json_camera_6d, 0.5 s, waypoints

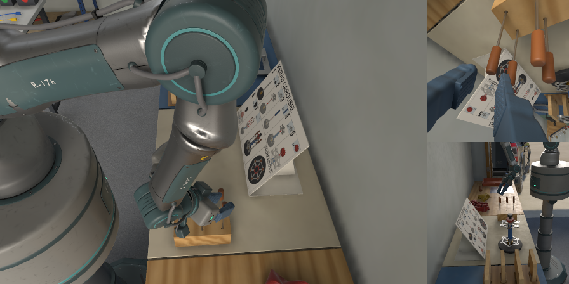R 12 150 811, 47 13 87, -71 -54 46, 28. Base. Camera 944, 1 -66 -75
{"arm": {"position": [0.012, 0.150, 0.811], "rotation": [-0.530, 0.833, 0.161, -0.705, -0.538, 0.461], "gripper": 0.028}, "base": [0.000, 0.000, 0.000]}

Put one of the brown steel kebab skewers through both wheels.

{"arm": {"position": [0.029, 0.156, 0.843], "rotation": [-0.521, 0.839, 0.156, -0.708, -0.527, 0.470], "gripper": 0.028}, "base": [0.000, -0.001, 0.000]}
